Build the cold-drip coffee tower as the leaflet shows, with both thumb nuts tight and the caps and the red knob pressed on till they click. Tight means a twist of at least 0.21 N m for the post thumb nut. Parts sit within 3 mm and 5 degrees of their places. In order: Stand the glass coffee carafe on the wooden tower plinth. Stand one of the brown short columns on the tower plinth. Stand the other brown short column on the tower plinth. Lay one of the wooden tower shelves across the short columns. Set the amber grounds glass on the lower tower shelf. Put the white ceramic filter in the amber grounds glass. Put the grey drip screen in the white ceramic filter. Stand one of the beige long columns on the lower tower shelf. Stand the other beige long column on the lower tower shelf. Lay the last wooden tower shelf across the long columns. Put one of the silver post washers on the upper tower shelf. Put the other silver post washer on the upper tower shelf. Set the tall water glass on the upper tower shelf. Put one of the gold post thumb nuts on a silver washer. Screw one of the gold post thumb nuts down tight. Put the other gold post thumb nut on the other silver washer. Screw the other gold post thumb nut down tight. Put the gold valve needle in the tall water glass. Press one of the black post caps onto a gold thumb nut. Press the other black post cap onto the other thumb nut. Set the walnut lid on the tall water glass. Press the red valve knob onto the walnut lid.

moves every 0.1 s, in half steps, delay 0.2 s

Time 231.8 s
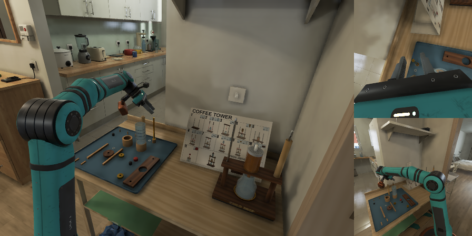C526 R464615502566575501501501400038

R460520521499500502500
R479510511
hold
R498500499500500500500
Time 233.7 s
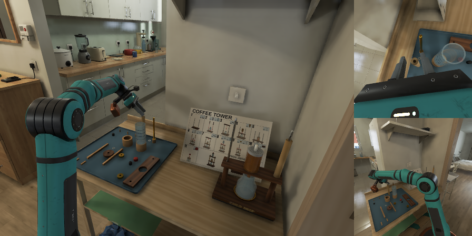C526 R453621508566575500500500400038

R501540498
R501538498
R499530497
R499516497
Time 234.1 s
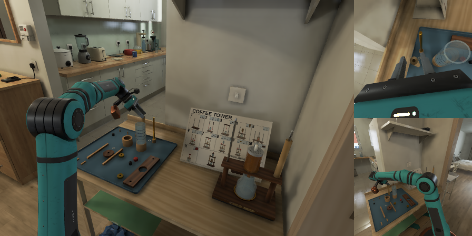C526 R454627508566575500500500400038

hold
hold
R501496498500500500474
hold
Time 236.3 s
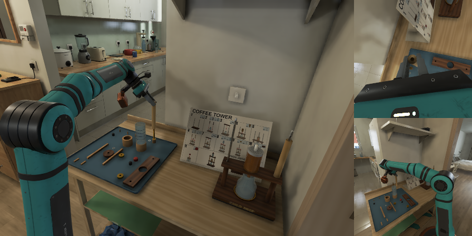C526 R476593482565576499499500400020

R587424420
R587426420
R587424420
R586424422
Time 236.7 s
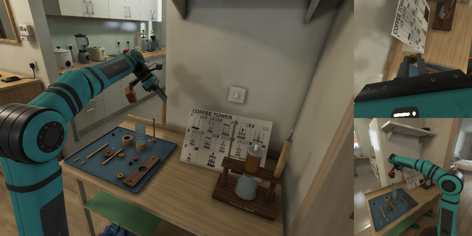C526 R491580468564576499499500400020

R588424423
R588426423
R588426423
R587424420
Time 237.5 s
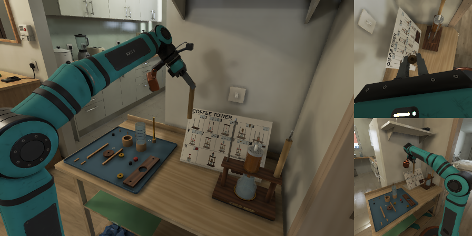C526 R522554441564577499499500400020

R589426421
R587428420
R589428421501500498500
R589432421
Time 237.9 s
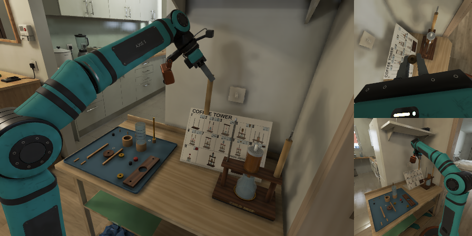C526 R538542428565576499499500400020

R583440425
R575454433
R558474445
R541498460
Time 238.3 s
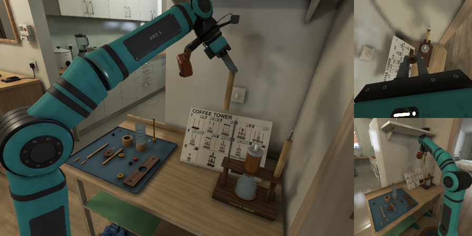C526 R553532415565576500499500400020

R522518476
R507524488
R500520496
hold
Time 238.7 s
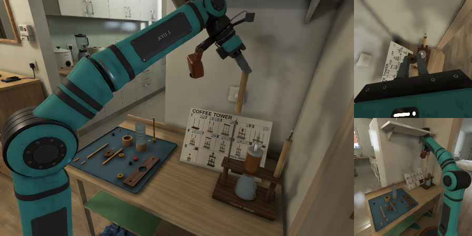C526 R559534410566575499499500400020

hold
hold
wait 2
R495496496
R493494497
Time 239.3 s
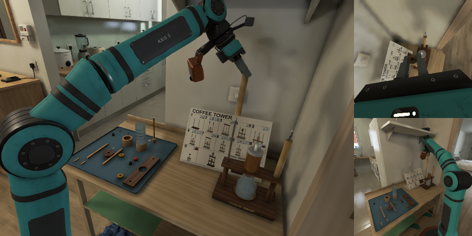C526 R559535410566575499499500400020

hold
hold
hold
R499498497
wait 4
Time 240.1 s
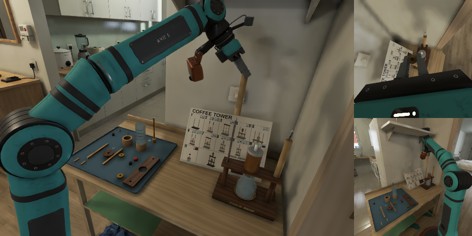C526 R559535410566575499499500400020

hold
R497498497
R496502499
R494506498
R496510499
R497510497
R497510497
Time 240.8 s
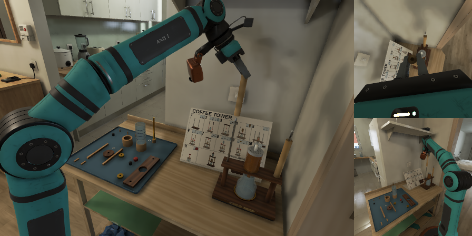C526 R559536410566575499499500400020

R497508497
R497508497
R499508497
R499508497
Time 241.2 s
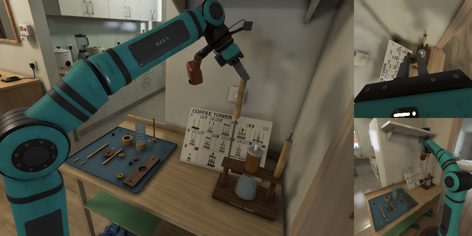C526 R559538410566575499499500400020

R496506499
R499498497500500500500
hold
hold
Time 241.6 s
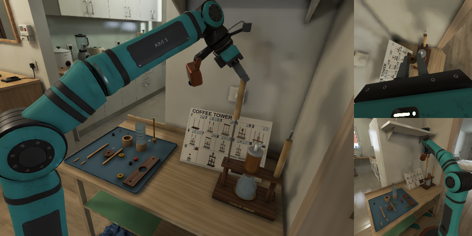C526 R558539410566575499499500400020

hold
hold
hold
hold
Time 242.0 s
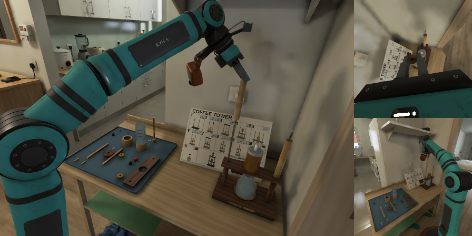C526 R559539410566575499499500400020

R498496499
R498494499
hold
hold
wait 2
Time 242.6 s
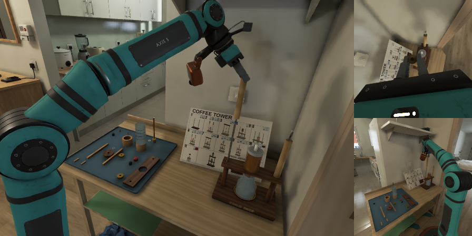C526 R559538410566575499499500400020

R496500499
R496502499
R497506497
R497506497
hold
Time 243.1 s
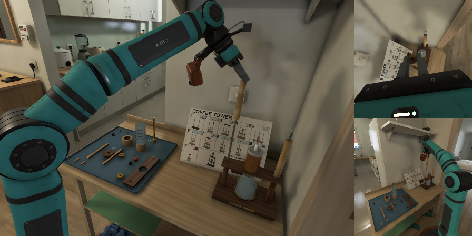C526 R559539410566575499499500400020

hold
hold
R499516497
R498538499
R498570499
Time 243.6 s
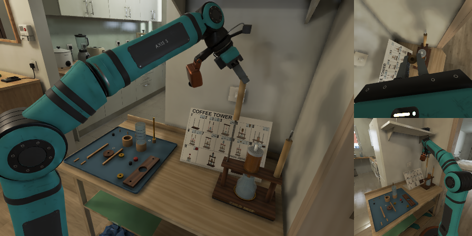C526 R559540410566575499499500400020

R496592499
R497612497
R497624497
R497632497
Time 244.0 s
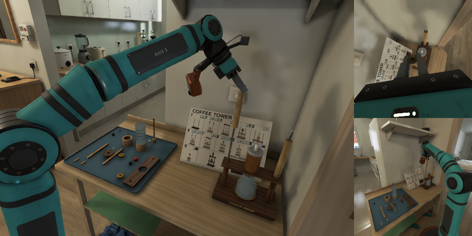C526 R559553410566575499499500400020

R497630497
R496618499
R496602499
R496574499
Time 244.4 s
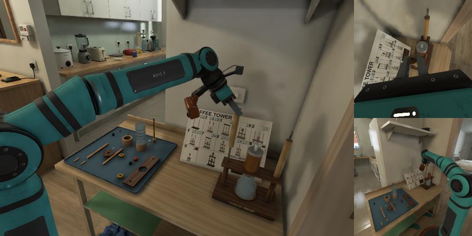C526 R559576410566575499499500400020

R497548497
R497524497
hold
hold
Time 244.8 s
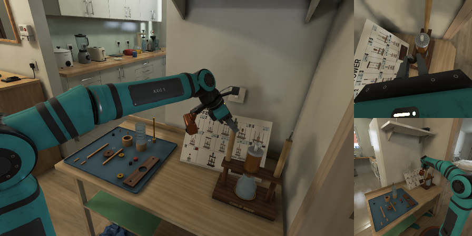C526 R559590410566575499499500400020

hold
R498498499500500500515
hold
hold
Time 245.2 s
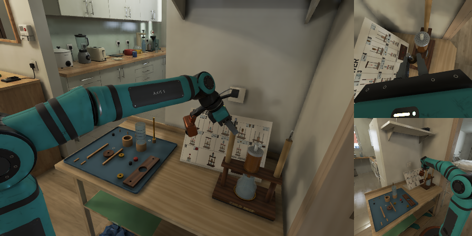C526 R559590410566575499499500400023

hold
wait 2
R482504497499500502500
R464512499500498506500
R439528502500496511500
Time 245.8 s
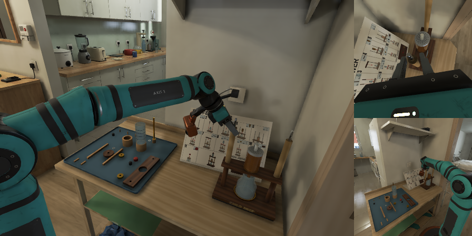C526 R559591410566575499499500400035

R420542507501494513500
R404558514500492517500
R393568523498490521500
R389576526498488523500
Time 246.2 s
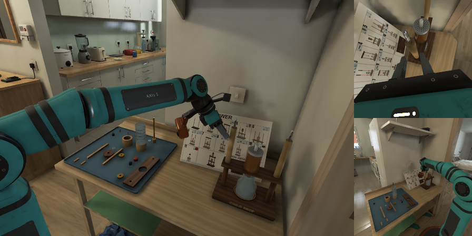C526 R546597412560580501502500400035

R388578527499488525493
R388578527499488525500
R390578528499488525493
R390580530499488525500
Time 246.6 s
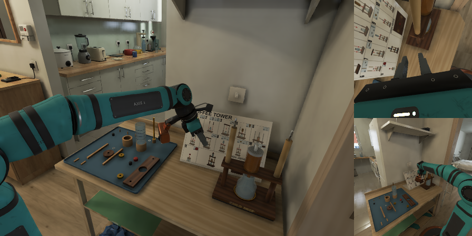C526 R527611417549587504509500400028

R390580530497488525492
R390580530496488526500
R390580530496488526495
R390580528496488526500
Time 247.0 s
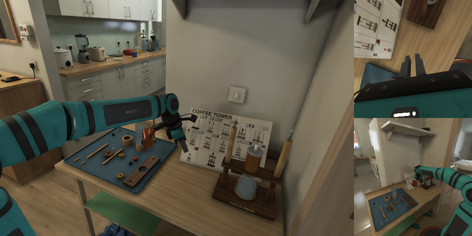C526 R508626422536593505516500401013

R388580527496488526500
R390580528494488526500
R390578528494488526500
R390580528495488524500
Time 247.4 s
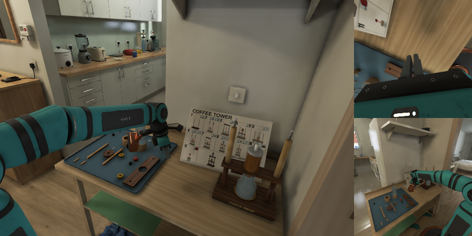C526 R489640428521598505523500403006

R393576527495488524500
R403568524496488522500
R417558521495490519500
R438544517496492516500
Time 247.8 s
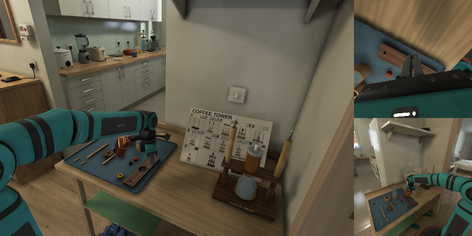C526 R471654433508600502530500404006

R457528511
R477514504500498506500
R489504500
hold
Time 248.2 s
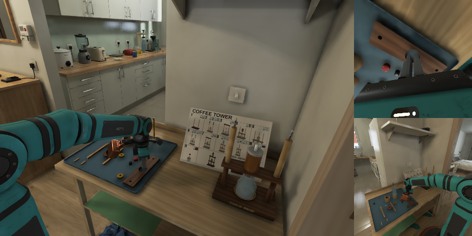C526 R462660435501600500533500406006

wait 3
R500498500
R502498501
hold
hold
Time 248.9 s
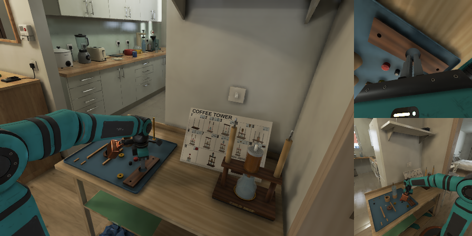C526 R462660435500600500533500406006

hold
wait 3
R499512497499500502500
R497524497
R498532499
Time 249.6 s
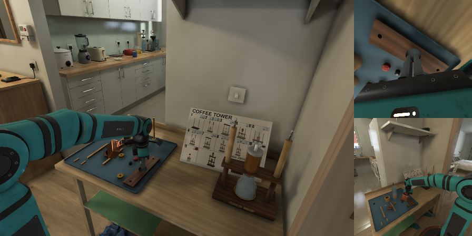C526 R462661435500600500533500406006

R498530499
R498520499
R499508497500500500526
hold
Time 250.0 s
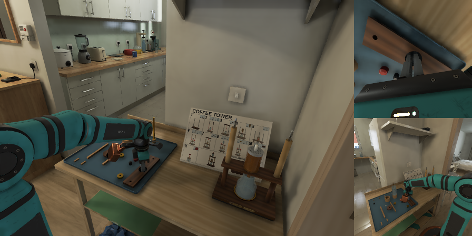C526 R462666435499600500533500406006

hold
hold
hold
hold
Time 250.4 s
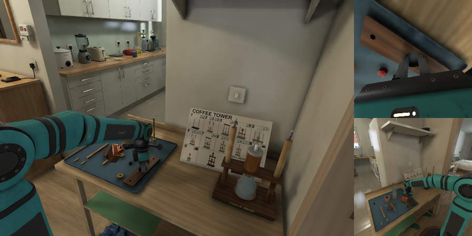C526 R462667435499600500533500406025

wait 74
R499482497
R501462498
R512434496500504500500
R527414496500510500500
R550400492500520500500
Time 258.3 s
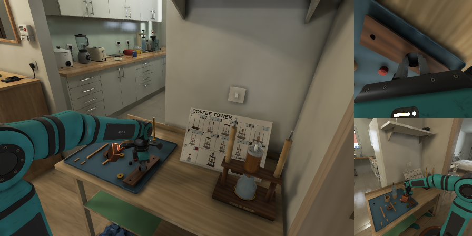C526 R462663435499600500533500406025

R568396490500526500500
R580396488501530498500
R584396488501532498500
R587398487501534498500
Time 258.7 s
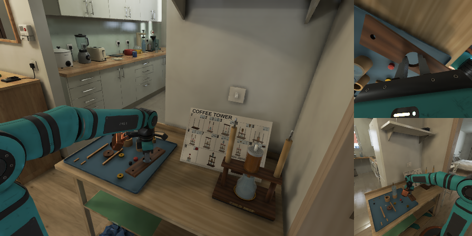C526 R471646434499600500521500402025

R589398487501536498500
R591400486501536498500
R591400486499534497500
R589400485499534497500
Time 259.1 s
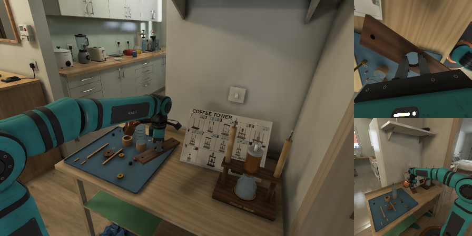C526 R486628432499600501501501400025

R589400485499534497500
R589402485501536496500
R591402486501536498500
R591402486501536498500
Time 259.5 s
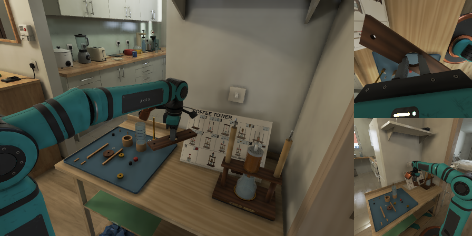C526 R502611430500600501480501402025

R591402486499534497500
R590402484499534497500
R591404482499534497500
R594406479499536497500
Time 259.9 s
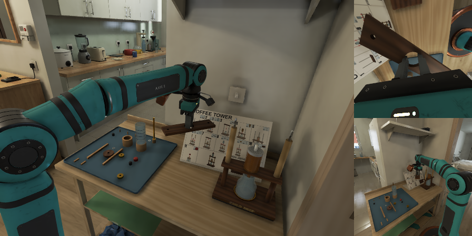C526 R519594427501600501459501409025

R596410475499538497500
R600418468499538497500
R603426461501540498500
R607440451500540500500
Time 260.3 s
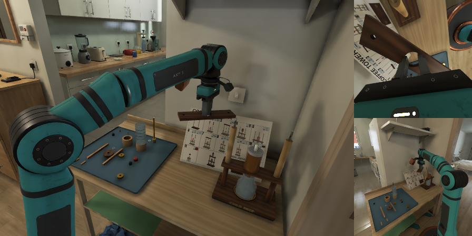C526 R536578424502600500439501420026

R608452443500540500500
R611464436500540500500
R610474431500540500500
R607486430499540502500
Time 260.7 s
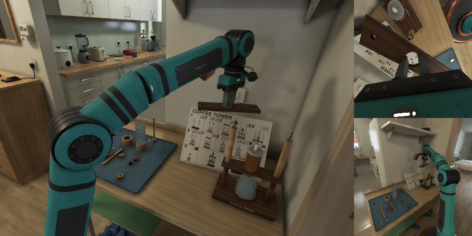C526 R555568415501600500422501438026

R596498434499536502500
R577514446500528500500
R552528460500520500500
R527534476
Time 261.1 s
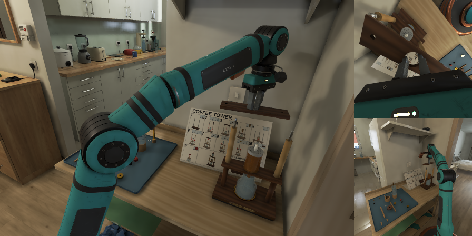C526 R573566404500600500409500458026

R511532489
R501520496
hold
hold
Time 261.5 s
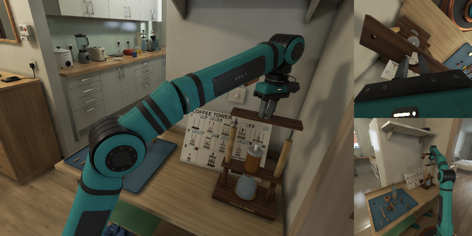C526 R579572400500600500407500464026

hold
hold
hold
hold
hold
R497496497
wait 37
R496498499
R496504499500498500500
R496508499
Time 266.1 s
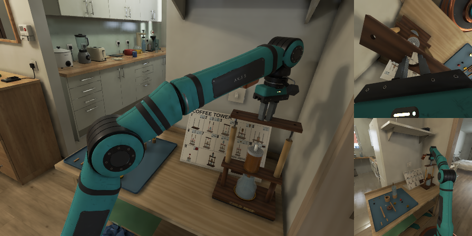C526 R579573400500600500407500463026

R496510499
R496508499500498500500
R496508499
R497510497
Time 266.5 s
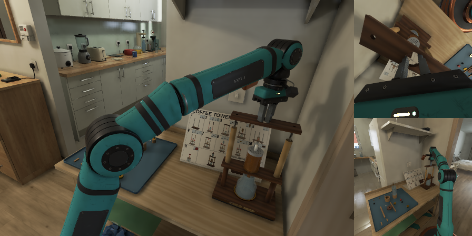C526 R579575400500600500407500462026

R499510497
R499510497
R499508497
R497508497
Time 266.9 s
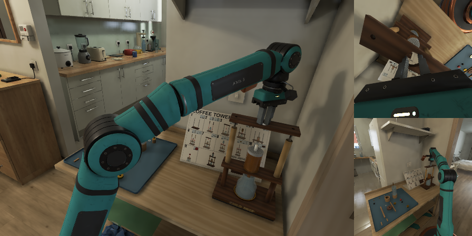C526 R579577400500600500408500462026

R496510499
R496510499
R498510499
R499510497
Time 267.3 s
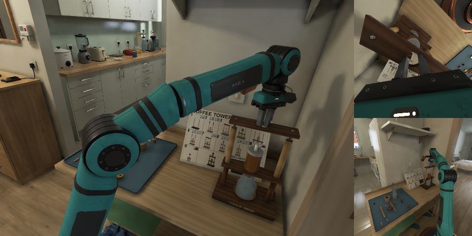C526 R578580400500600500408500462026

R497510497
R497510497
R496508499
R498508499
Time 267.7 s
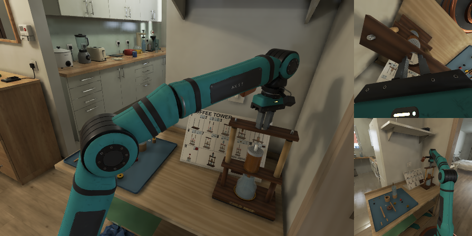C526 R578582400500600500408500462026

R498510499
R499514497
R498498499
hold
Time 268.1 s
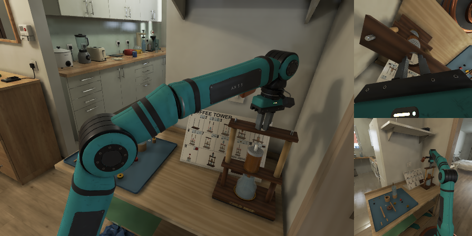C526 R578583400500600500407500462026

hold
R497498497
hold
hold
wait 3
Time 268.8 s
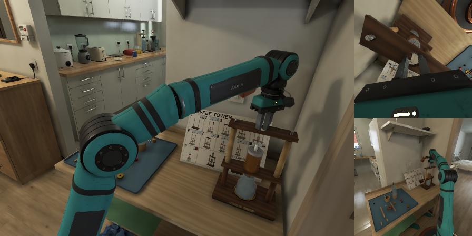C526 R579583400500600500408500462026

R497502497
R499506497
R499510497
R499514497
R499498497
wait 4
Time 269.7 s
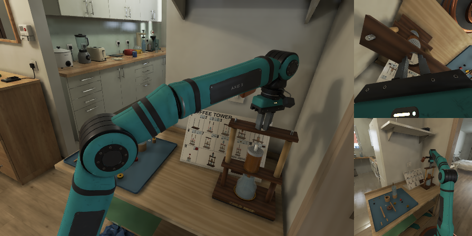C526 R579583400500600500408500462026

hold
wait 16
R497494497
R497492497
hold
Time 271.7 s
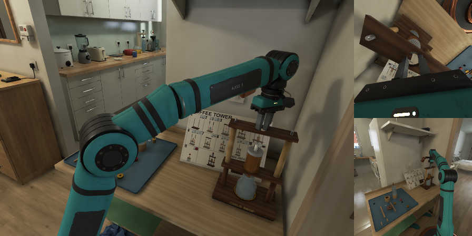C526 R579583400500600500408500462026

R498494499
hold
R498498499
R497502497
